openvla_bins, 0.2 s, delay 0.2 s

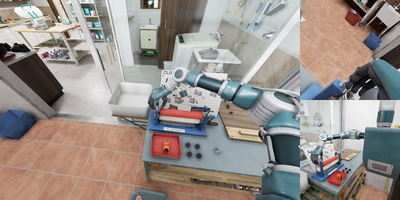R 45 39 609, -1 71 70, -100 5 -7, 34, tips 15 22 124, 21 71 125, 4 71 125, -13 72 122, -28 73 109. Base. Camera 630, 0 -69 -72

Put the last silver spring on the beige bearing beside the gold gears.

128 110 110 128 128 128 92 128 128 128 128 128 128 128 128 128 128 128 128 128 128 128 128 128 128
